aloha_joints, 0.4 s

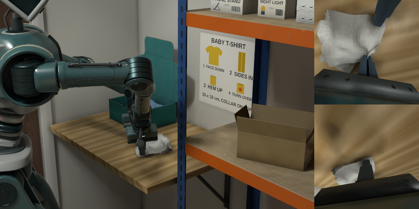R joints 92 10 -131 91 -91 26 -3, 436 31 21, 9 39 -92, -99 11 -5, 0. L joints 57 38 -80 96 65 -74 -37, 449 131 15, 5 -14 -99, -99 8 -6, 3. Torso joints 434. Base. Camera 53 -1578 754, 25 92 -31, 96 -27 -1
[0.993, 0.655, -1.399, 1.676, 1.133, -1.289, -0.652, 0.02, 1.605, 0.183, -2.287, 1.595, -1.582, 0.452, -0.056, 0.00, 0.434, 0.000, 0.000, 0.000]

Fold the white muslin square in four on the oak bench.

[0.968, 0.680, -1.378, 1.667, 1.173, -1.234, -0.701, 0.02, 1.586, 0.210, -2.230, 1.595, -1.575, 0.515, -0.118, 0.00, 0.438, 0.000, 0.000, 0.000]
